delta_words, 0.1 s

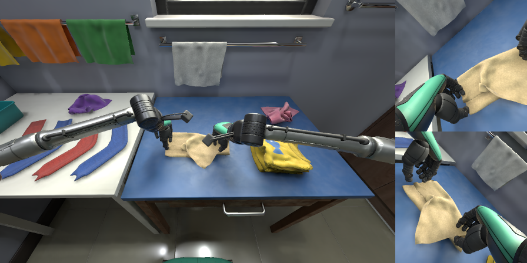R 80 418 338, -2 100 6, -28 -6 96, 19, tips 14 31 124, 23 64 127, 2 65 127, -13 64 122, -28 66 110. L -115 416 350, 0 99 -14, 1 -14 -99, 27, tips 15 -26 125, 21 -67 126, 4 -68 126, -13 -68 122, -28 -70 109. Base. Head 0 33. Camera 1220, 0 71 70, 100 0 0

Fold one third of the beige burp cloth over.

R left 16 down 3 near 17 tipnear 1 cw 2 open 19t500489500i499509499m501507498r501508499l501507499 L down 2 close 1t500500500i500500500m500500500r500500500l500500500 B500500500
